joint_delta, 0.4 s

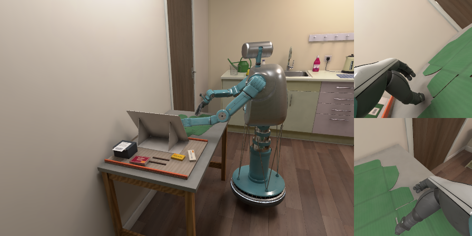R joints 48 26 -52 89 25 -74 122, 591 -121 44, 27 61 -74, 49 -75 -44, 96, tips 15 -12 123, 21 106 124, 5 105 125. L joints 46 14 -15 45 88 -21 -72, 723 229 33, 55 -21 -81, -76 28 -59, 51, tips 16 -15 125, 21 -81 125, 4 -81 125. Torso joints 282. Base. Camera 30 1753 771, 36 -86 -37, -93 -36 -6

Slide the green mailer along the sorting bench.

R491501484542489475535500t500500500m498502500 L432535457630375530683506t499507500i500500500m500500500 B500500500
